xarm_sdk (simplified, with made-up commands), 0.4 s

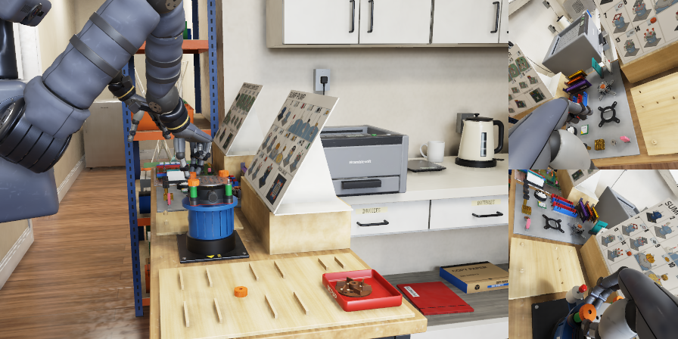R 452 -28 193, 3 2 -100, 88 47 4, 18, tips 13 29 124, 23 62 125, 7 63 125, -10 43 56, -22 42 51. L 471 304 240, 0 0 -100, -100 0 0, 96, tips 15 12 123, 21 -106 124, 4 -106 125, -13 -107 122, -28 -104 102. Base. Camera -62 -1149 446, 52 83 -20, 85 -53 -1
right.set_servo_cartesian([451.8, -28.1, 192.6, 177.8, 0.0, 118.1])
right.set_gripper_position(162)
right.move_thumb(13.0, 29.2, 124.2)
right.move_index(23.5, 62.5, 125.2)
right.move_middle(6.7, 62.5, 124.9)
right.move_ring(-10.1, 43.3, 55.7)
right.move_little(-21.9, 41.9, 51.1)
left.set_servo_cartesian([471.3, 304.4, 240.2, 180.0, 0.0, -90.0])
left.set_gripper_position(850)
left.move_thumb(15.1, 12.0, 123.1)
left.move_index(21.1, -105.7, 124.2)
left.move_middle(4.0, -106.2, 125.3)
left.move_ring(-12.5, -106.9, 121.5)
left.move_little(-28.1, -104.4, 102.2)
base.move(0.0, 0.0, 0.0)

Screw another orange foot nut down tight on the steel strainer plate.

right.set_servo_cartesian([452.7, -27.0, 192.5, 177.3, 0.0, 69.5])
right.set_gripper_position(33)
right.move_thumb(19.7, 42.2, 120.3)
right.move_index(22.3, 57.1, 123.5)
right.move_middle(6.2, 56.5, 122.5)
right.move_ring(-10.0, 42.9, 55.6)
right.move_little(-21.3, 41.0, 51.7)
left.set_servo_cartesian([471.5, 305.2, 239.8, 180.0, 0.0, -90.0])
base.move(0.0, 0.2, 0.0)
